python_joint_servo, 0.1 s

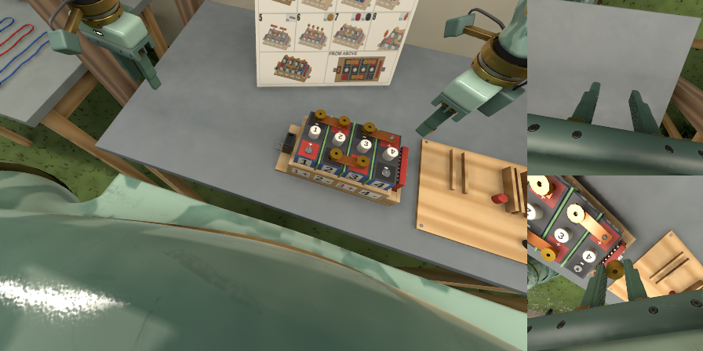R joints 106 46 -100 111 127 -103 -138, 448 -204 169, 0 -1 -100, 81 -58 0, 25. L joints 91 80 -80 124 130 -115 74, 373 368 174, 0 0 -100, 13 99 0, 42. Torso joints 344. Base. Head 19 68. Camera 119 19 497, 36 12 -92, 32 -95 0
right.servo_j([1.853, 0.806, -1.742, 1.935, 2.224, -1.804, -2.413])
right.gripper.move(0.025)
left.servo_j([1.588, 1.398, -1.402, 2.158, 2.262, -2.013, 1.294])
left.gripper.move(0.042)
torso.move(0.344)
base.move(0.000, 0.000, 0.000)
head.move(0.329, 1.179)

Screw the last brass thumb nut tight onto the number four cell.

right.servo_j([1.776, 0.727, -1.695, 1.887, 2.173, -1.794, -2.640])
right.gripper.move(0.000)
left.servo_j([1.587, 1.396, -1.402, 2.158, 2.261, -2.012, 1.295])
